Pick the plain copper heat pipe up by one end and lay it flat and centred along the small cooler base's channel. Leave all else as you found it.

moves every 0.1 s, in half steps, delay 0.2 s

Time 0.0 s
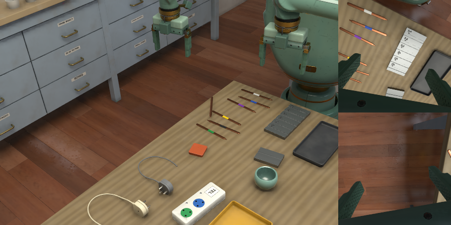C536 R492669565500600500586500449110e497594634 L574660514500600500586500449110e637611478

hold
R500500503
R499500507500502500500
R497504513498504499500 L502498501
R497508519500508497500
R498512524500510494500e501530527
R499518526498510493500e500546534
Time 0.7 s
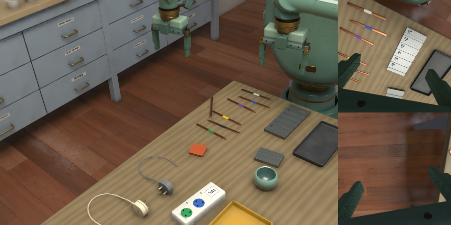C536 R491670566500600500585500447110e497595636 L574661513500600501586500449110e636611478

R506526524498510493500e500552534
R514530517499508492500e498560527
R522536508499504489500e494576516
R530540496498500487500e493580508 Le503496500
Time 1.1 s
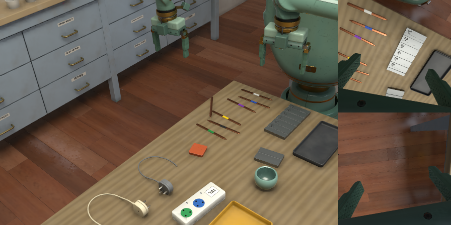C536 R491674571506600498581495441110e497604642 L574660514500600500586500449110e637611478

R540540484498494487500e494584492
R547536470498488490500e490584475
R552530455498484493500e487576460
R557522446498480496500e486566443
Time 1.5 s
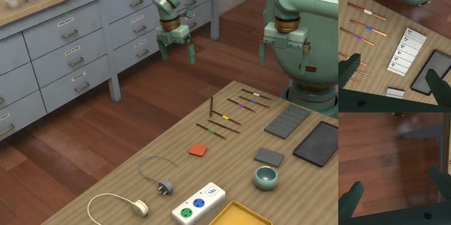C536 R498683570515599497580486442110e496622644 L574660514500600500586500449110e637610478

R557514440497476500500e486556430
R552506439498472506500e487542423
R548500441498472509500e488528421
R544492446498472511500e490514423
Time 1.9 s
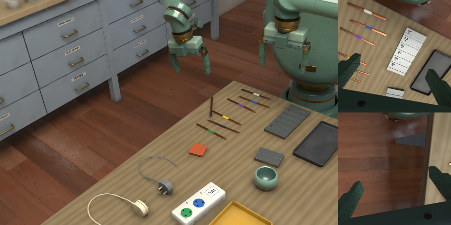C536 R510688559518598499588483455110e493637632 L574660514500600500586500449110e637610478

R539488452497474513500e493504428
R531488458498478514500e495498435
R523488467498482514500e497494445
R517488475498484511500e498492459
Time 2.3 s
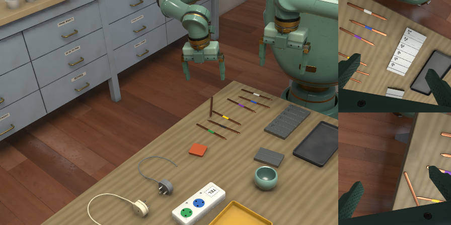C536 R520687546510600500596491475110e491641614 L574660513500600500586500449110e637610478

R512490484499490507500e499492473
R507494492499494504500
hold
R500500500
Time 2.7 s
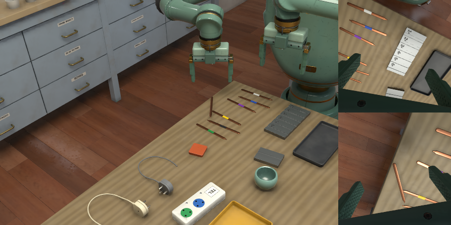C536 R524685540501600500599499487110e491639604 L574660513500600500586500449110e637610478

hold
hold
R502506501500502500467 L522500484
R502516501500502500460 L544500467
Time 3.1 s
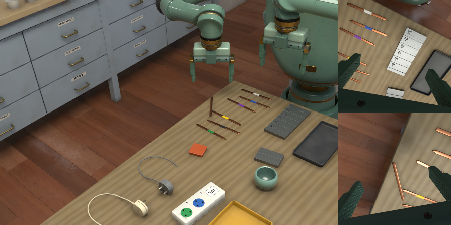C536 R524685540500600500599500488110e491639604 L574660513500600500586500449110e637610478

R503526500500500500460 L565498453
R503534500500500500460 L577498445e587502472
R502536501 L582498441e597506476
R500532500498500499460 L583500440
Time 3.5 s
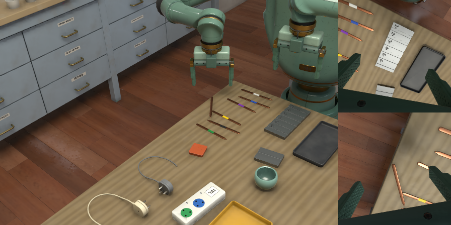C536 R524690540500600500599500487108e491641604 L585660505499600500586501449110e647610474

R500526500498500499460 L583500440
R502518501 L579498442
R502508501 L567498450
L554500462
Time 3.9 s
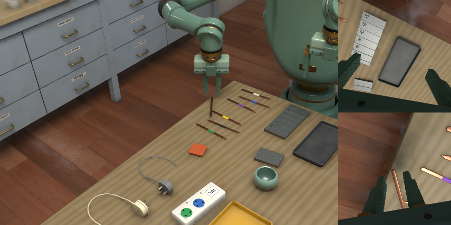C536 R524696540501600500599499487030e492645605 L603661492499600501586501449110e669611471

R499500502 L531500479
hold
hold
hold
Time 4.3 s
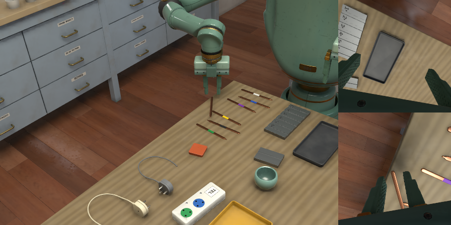C536 R524697540501600500599499487030e492646606 L612661485499600501586501449110e683610472

hold
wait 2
R502496501
hold
hold
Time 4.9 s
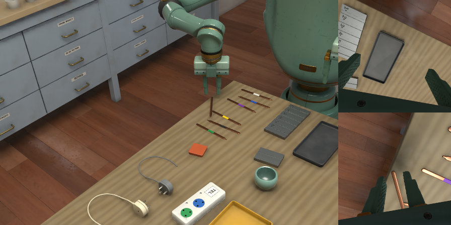C536 R524697540501600500599499487030e492646606 L612661485500600500586500449110e683610472

R500500500
hold
R500502500500500500487
R500506500
R498508499
R498510499
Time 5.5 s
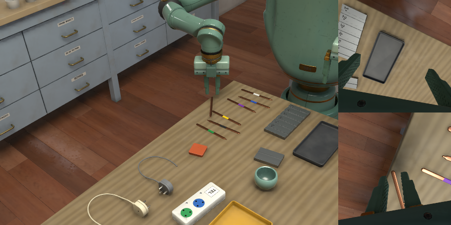C536 R524697540501600500599499487016e492646606 L612661485500600500586500449110e683610472

R500510500
R500510500
R500510500500498503500
R500510500
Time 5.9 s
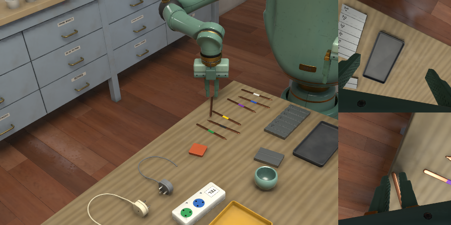C536 R524700540501600500599499487017e493647606 L612661485500600500586500449110e683610472

R500508500
R500508500
R500506500
R502504501
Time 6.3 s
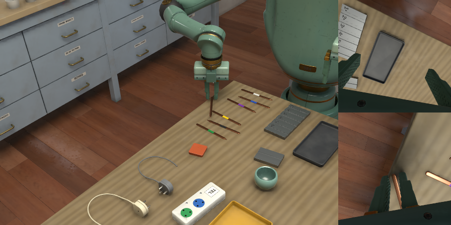C536 R523702539499600500599501488017e493648605 L612661485500600500586500449110e683610472

R500500500
hold
hold
R502500501
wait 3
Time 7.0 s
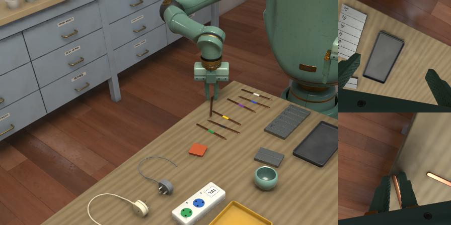C536 R523703539499600500599501488016e493649605 L612661485500600500586500449110e683610472

R502500501500500500484
hold
hold
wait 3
R500490497
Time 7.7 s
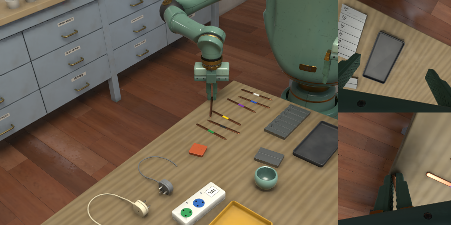C536 R523703539499600500599501488007e493649605 L612661485500600500586500449110e683610472

R503478490
R509470474
R515470458500498500500
R519474445500488503500
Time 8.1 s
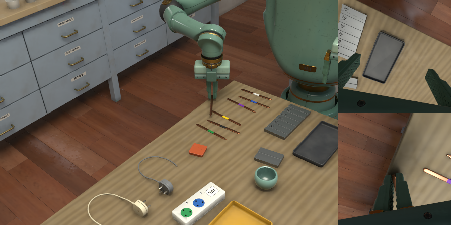C536 R524700538499600500599501488007e493648604 L612661485500600500586500449110e683610472

R519478438500476506500
R518482436499468507500
R519486438498466509500
R519488438498466509500
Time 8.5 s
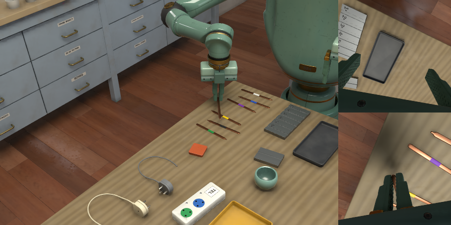C536 R528694525497600501600503501007e495646591 L612661485500600500586500449110e683610472

R519490438498464509500
R518492436496464507500
R518494436496464507500e536516449
R518496436495464509500
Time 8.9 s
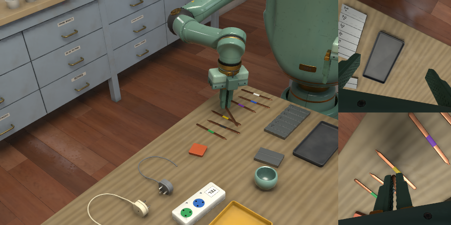C536 R532692511491600498596509528007e501647576 L612661485500600500586500449110e683610472

R521498436493464508500
R519500435493464508500
R518500436493464508500
R519502435492464506500
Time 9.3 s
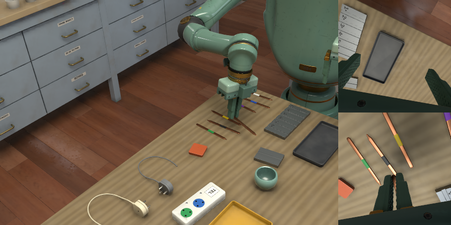C536 R536691496487599493583515553007e509649565 L612661485500600500586500449110e683610472

R519504435491464508500
R519506435491464508500
R521508436490466505500
R520514440492476503500
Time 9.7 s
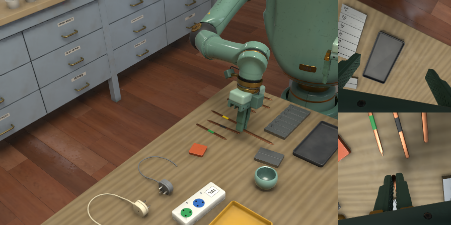C536 R541692482485598485565521573007e519652556 L612661485500600500586500449110e683610472

R516520448495486503500
R511522462
R505522478497498500500
R502514491
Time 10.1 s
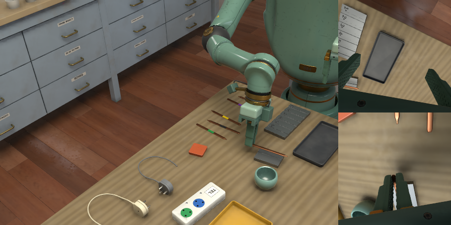C536 R545696469485597480551525582007e528652549 L612661485500600500586500449110e683610472

hold
hold
hold
R502500507
R505502510
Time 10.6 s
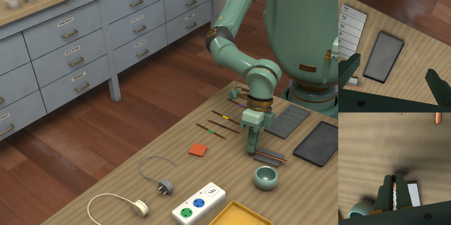C536 R545698467485597479551526582007e531653548 L612661485500600500586500449110e683610472

R505504510
R502506507
R502506504
R502504501
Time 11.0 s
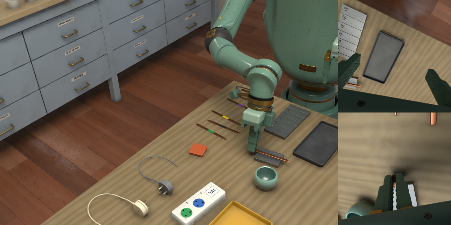C536 R546699469486597479551526582007e530654549 L612661485500600500586500449110e683610472

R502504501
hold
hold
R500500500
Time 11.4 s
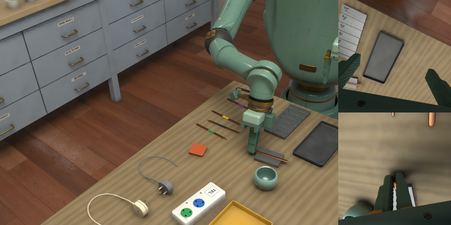C536 R546701469485597479551526582007e530655549 L612661485500600500586500449110e683610472

hold
hold
R500498503500498500514
hold
hold
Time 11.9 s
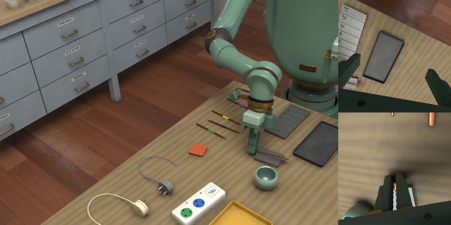C536 R546701469486597479551526582007e530655549 L612661485500600500586500449110e683610472

hold
R500498500
R499492502
R497482503
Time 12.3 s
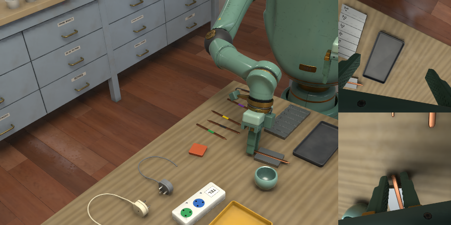C536 R546701469486597479550526582021e530655549 L612661485500600500586500449110e683610472

R493468505
R489454506499500502529
R487442510
R484438513
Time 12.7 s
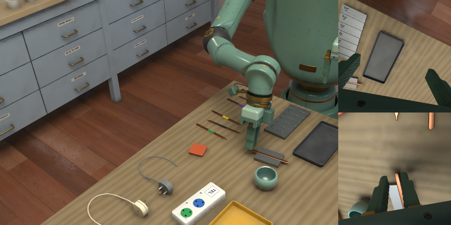C536 R545696470486597478550526582023e529653549 L612661485500600500586500449110e683610472

R482442511
R482452511
R488462508
R492474506
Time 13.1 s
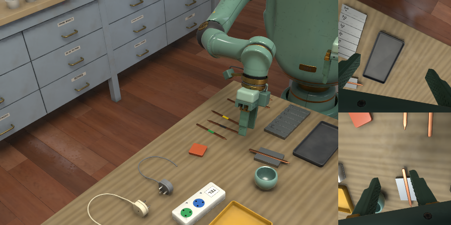C536 R541683472485596478550527582050e524648550 L612661485500600500586500449110e683610472

R496486505
R499494502
hold
hold
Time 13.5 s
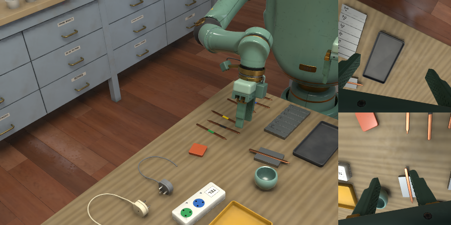C536 R540678473485596478550526582050e522645550 L612661485500600500586500449110e683610472

hold
hold
hold
hold
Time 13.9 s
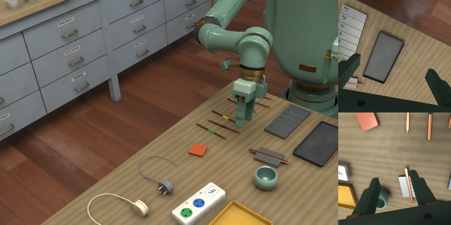C536 R540678473485596478550526582050e522645550 L612661485500600500586500449110e683610472

hold
hold
hold
hold
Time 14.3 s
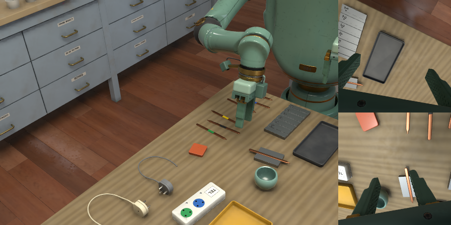C536 R540678473485596478550526582050e522645550 L612661485500600500586500449110e683610472

done
